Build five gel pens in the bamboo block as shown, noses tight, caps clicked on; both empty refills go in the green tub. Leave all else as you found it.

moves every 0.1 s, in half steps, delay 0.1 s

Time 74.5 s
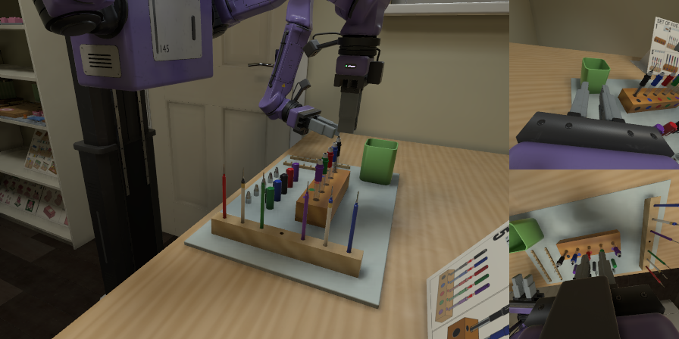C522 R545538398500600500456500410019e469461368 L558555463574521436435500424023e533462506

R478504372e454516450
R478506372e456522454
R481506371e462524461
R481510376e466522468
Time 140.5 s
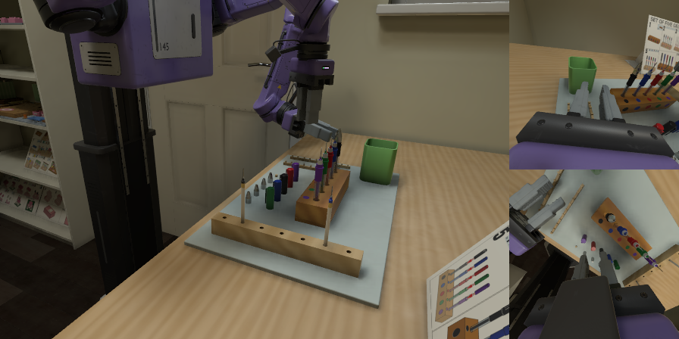C522 R529541431501600500553499415024e474458375 L553555454574521436434500425024e532463502

R419534514499378502500e486544461
R429548513499378502500e492552467
R446564511499378502500e499564474
R464576506499378502500e504576483
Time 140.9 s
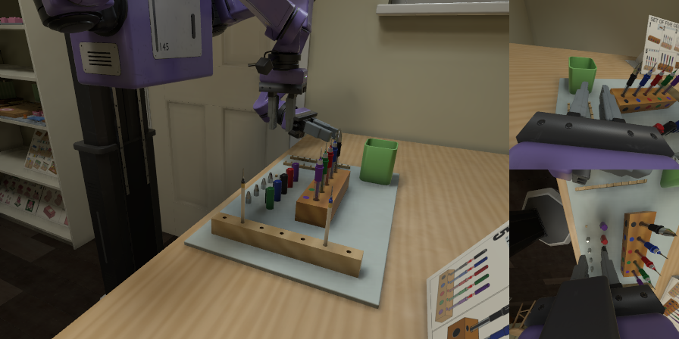C522 R516547433501600500596499474027e471465367 L553555454574521436434500425024e532463502

R480582503499378502500e507582490
R491584499500378500500e503580492
R498576499500380500500e502572497 Le500498500
R498566499500382500500e500564500
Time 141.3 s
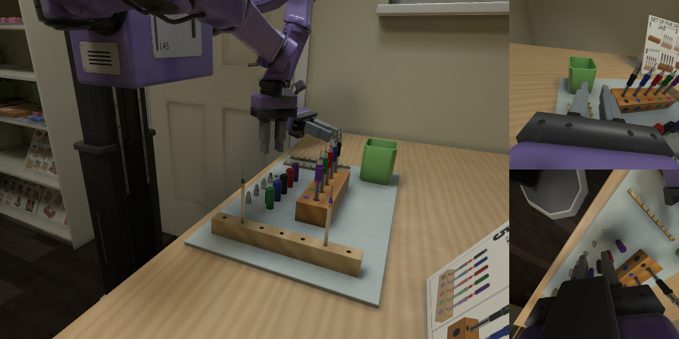C522 R512562434500600500589500547027e472479365 L553555454574521436434500425024e532463502

R500548500500400500500e499552502
R500534500500422500500
R500518500500454500500
hold
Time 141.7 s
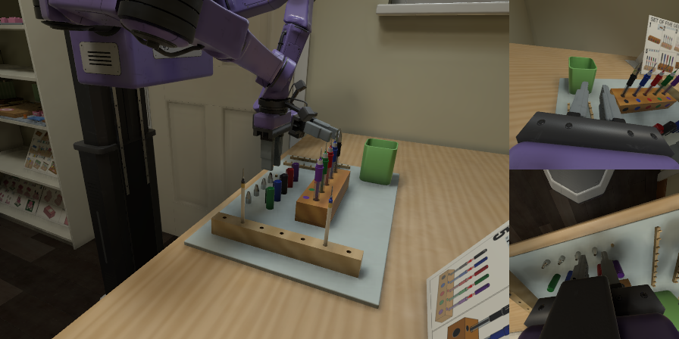C522 R512570434500600499548501588027e472489365 L553555454574521436434500425024e532463502

R500502500
hold
hold
R500518503
R501534506503500500500
